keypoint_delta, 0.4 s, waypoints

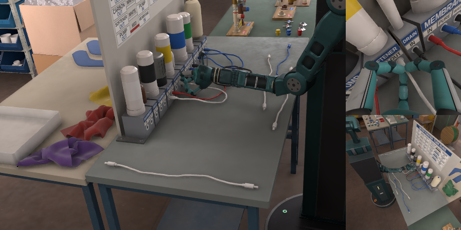R -46 807 1647, -73 44 53, 62 76 22, 4, tips 0 -6 133, 11 6 136, -10 6 136. Base. Camera 850, -6 50 86, 99 12 0

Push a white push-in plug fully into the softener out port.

R522476480487484494507512501t500487504i506504500m493504500 B500500500
